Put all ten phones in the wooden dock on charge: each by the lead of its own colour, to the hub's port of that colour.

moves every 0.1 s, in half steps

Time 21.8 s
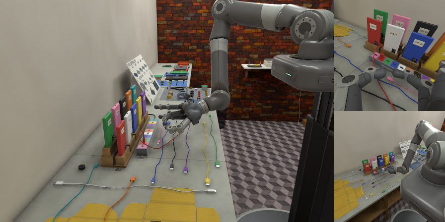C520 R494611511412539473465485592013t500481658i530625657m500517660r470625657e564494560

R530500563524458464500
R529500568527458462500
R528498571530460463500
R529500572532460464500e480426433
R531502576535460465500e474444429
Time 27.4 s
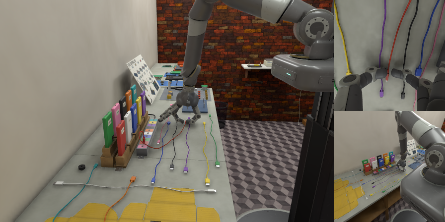C520 R520629561491600500401491511006t500484658i530626655m500513660r470625657e542472520

Rt500504500m500495500
Rt500503500m500495500
Rt500504500
R499504498t500504500m500497500
Rt500502499m500496498r500499501
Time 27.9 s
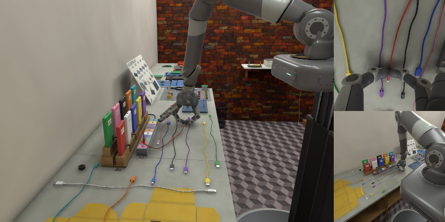C520 R520629561491600500401491511000t500487658i530627655m500509661r470625657e542472520

Rt500506495i500495505m500488492r500496504
Rt500511492i500491508m500480487r500493506
Rt500513491i500490508m500478485r500491507
Rr500490508
Rt500512493m500481488r500493505
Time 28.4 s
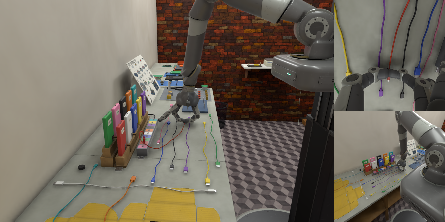C520 R519629561490599501401490511000t500489656i530625656m500506658r470611668e543472520

R502502499i500493506r500496502
R504496498r500498501
R501488497t500512493i500492506r500496503
R502482499i500492506r500493504
R502488499i500492506r500494503
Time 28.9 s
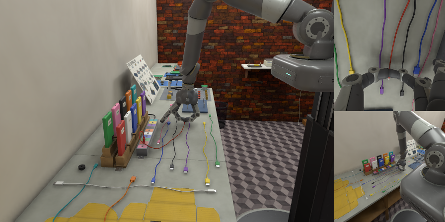C520 R520626561493600500401493511000t500489657i530613666m500506658r470604672e542471517

Rt500508495i500492505m500486491r500495503
Rt500504497i500492505m500492495r500491504
Rt500500499i500492505m500498499
Rt500498500i500493504m500502500r500493503
Rt500496500i500501499m500505501r500506497
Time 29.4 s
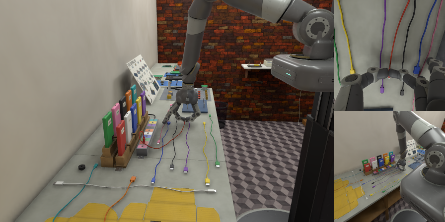C520 R520626561493600500401493511000t500487657i530602673m500507659r470595677e541471516

Rt500493500i500514491m500510501r500519489
Rt500492500i500522485m500512501r500522487
hold
Rt500497501i500510492m500505501r500513490
Rm500501501
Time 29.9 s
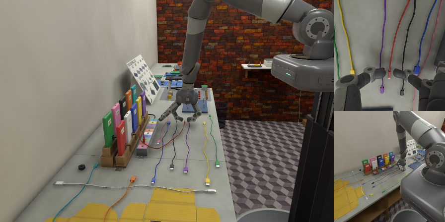C520 R520626561493600500401493511017t500479658i530624657m500519661r470620661e541471516

Rm500499500
Rt500501500r500505496
hold
Rm500499500r500504496
Rt500501500m500499500
Rt500501500m500498500
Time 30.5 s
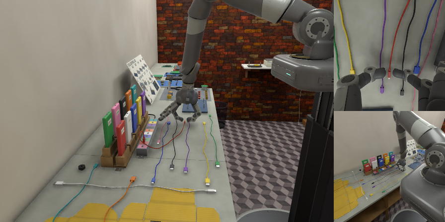C520 R520626561493600500401493511015t500480658i530624657m500518660r470624657e541471516

hold
R497504499500496500500m500499500
R496510500500492500500
R497516499500492500500
R500520500
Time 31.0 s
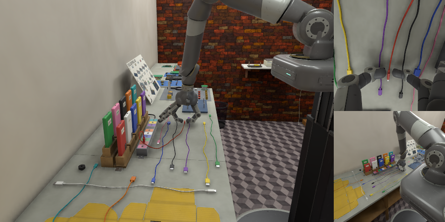C520 R519628561492600500401492507013t500480658i530626656m500517660r470624657e541472517

R497520499500498500500i500498502
R496518500i500498502
R495514498
hold
R497510497t500501500
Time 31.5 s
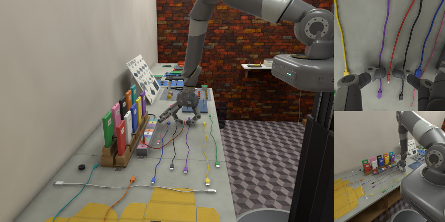C520 R519630561489599500401489506013t500480658i530627655m500517660r470624657e543472522

Ri500497502
Rt500504500m500496500
Rt500505500m500495500
Rm500495500
Rt500504500m500495500
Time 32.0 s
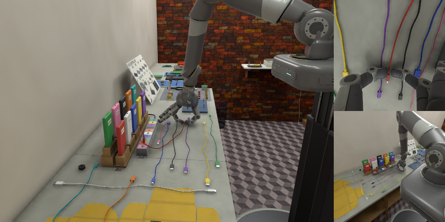C520 R519630561489599500401489506004t500485658i530625656m500512660r470624657e543472522

Rt500504500m500495500
Rm500495500
Rt500504500m500495500
Rt500499500m500499500
Rt500505497i500498502m500491495r500497503
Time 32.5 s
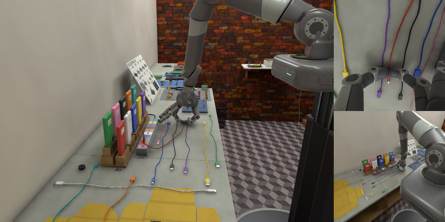C520 R519630561489599500401489506000t500487658i530625656m500508661r470624657e543472522

Rt500510494i500494505m500483489r500493506
Rt500515491i500490508m500478484r500493506
Rt500514491i500488510r500492506
Rt500513492i500492506m500480486r500492506
R501500497i500497502m500479486r500492506
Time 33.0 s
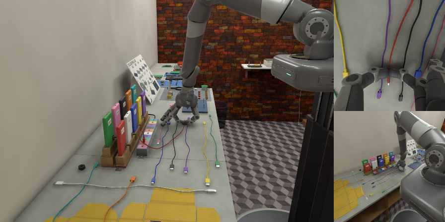C520 R519630561492600500401492506000t500488658i530610669m500507660r470614665e541474519

R501492497t500514492i500499501m500478485r500492505
R501480497501500497500t500514491r500492505
R500472500m500477484r500492505e505480487
R500474500t500511493i500500499m500481488r500492505
R501482502t500508495i500498501m500487492r500492505
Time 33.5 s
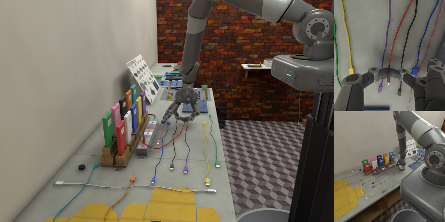C520 R519625561493600501400493506000t500488658i530606671m500507661r470602673e542470516

R500490500t500507496i500499500m500488493r500493504
Rr500496502
R500500500i500505497
hold
hold
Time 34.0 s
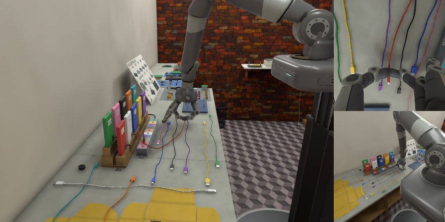C520 R519624561493600501400493506000t500488658i530605672m500507661r470597676e542469515

R506498504500502500500
R513496510500508500500
R527494523500518500500
R542492536500526500500
R554494549500534500500
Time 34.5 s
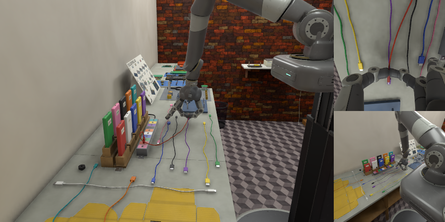C520 R526623567493600502403493522000t500488658i530607671m500507661r470597676e544468518

R561496554500538500500t500508495i500501499m500487492r500499500
R553502551500536500500t500509494m500485490
R541506539500532500500t500511494m500483489
R525514522500522500500t500512492m500481487r500499500e507510525
R511520506500512500500t500513491m500479485
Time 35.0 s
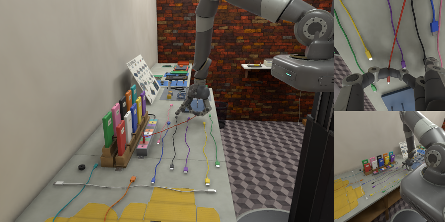C520 R537625577494600503413493548000t500488658i530603673m500508661r470595676e547469527

R500524496500506500500t500512492m500480486r500498501
R493522490t500509494i500503498m500485490r500497501
R492516491t500507496m500488493
R495510493r500499500
Rt500508495i500504497m500486491r500501500
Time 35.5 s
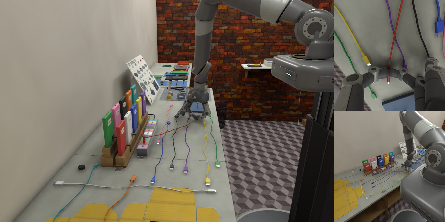C520 R536629576493600504414492550000t500488658i530604673m500508661r470593677e546472528

Rt500510494m500484490
Rt500511493m500482488r500501500
Rt500513492m500480486
R500500500500500500500t500514491m500478484
hold
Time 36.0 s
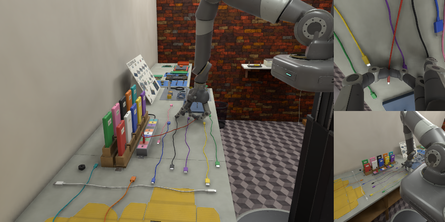C520 R536629576492600504414491550000t500488658i530602674m500508661r470594677e547472529

hold
hold
R499502498i500504498
R498504496498498496500t500510493i500505497m500483488r500506497
Rt500502497i500519486m500495495r500517491
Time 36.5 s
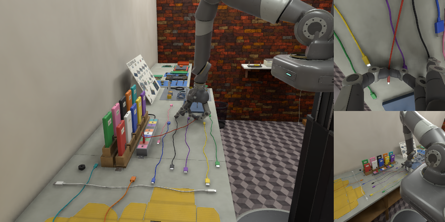C520 R536629575494600504414493550000t500488658i530606671m500508661r470596676e546472528

R498500496t500494500i500514490m500507499r500521488
R502496499t500493499i500516487m500509499
R503488501499500498500t500492500i500508493m500511500r500515489
R504478505t500495500i500505495m500506500r500511491
R505470507t500498500i500505496m500502500
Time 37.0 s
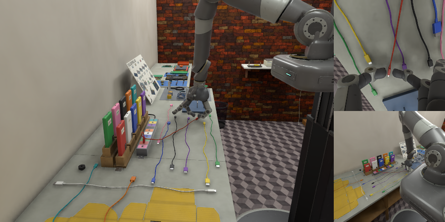C520 R536626576495600503413494550013t500481658i530620661m500517660r470622660e546471526

R506464508
R504462509i500503497r500502498
R503472507i500504496
R502482506
Ri500503497
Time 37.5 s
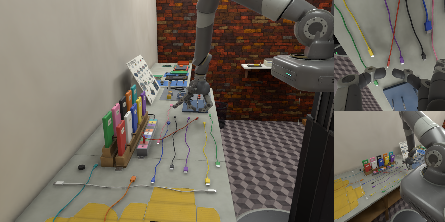C520 R537618578495600503413494550013t500481658i530621660m500517660r470625657e547466524

hold
Ri500503497
Ri500503497
R500502500
R501518497500502500500
R503536497501506502500i500503497
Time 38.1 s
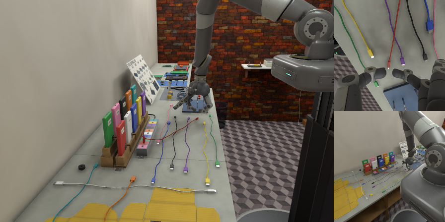C520 R537621577495600503414494550013t500481658i530619662m500517660r470625657e547467524

R503540497
R503532497i500503497
R503522497500502500500i500503497
R504514498i500503497
R506508498
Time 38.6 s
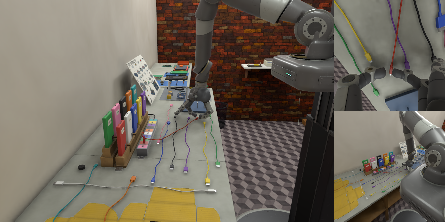C520 R538628577494600503415493552013t500481658i530616664m500517660r470625657e546472528

R507504495i500505496
R508502494e509494511
R508504494
R507506497i500505496m500500501
R505504496i500505496
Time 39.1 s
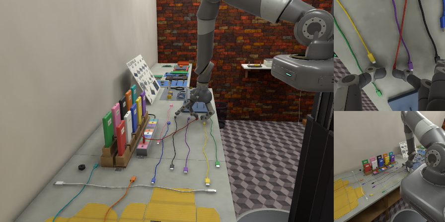C520 R540629576494600504415493553013t500481658i530622660m500517659r470625657e547471530

R505498496m500500502
R501490497
R498472501i500502498
R494456501
R489454500
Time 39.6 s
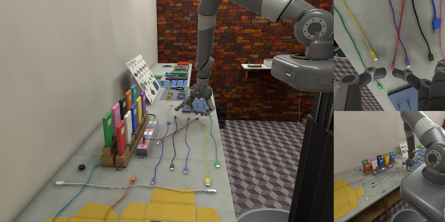C520 R540622575494600504415493552013t500481658i530623659m500517661r470625657e548467527

R483462501
R488480503
hold
R500500500
hold
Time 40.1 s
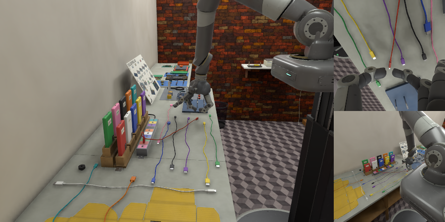C520 R538618575494600504415493553013t500481658i530623659m500517661r470625657e548464523

R499502498
R495512498
R489524496
R486538493
R485546491
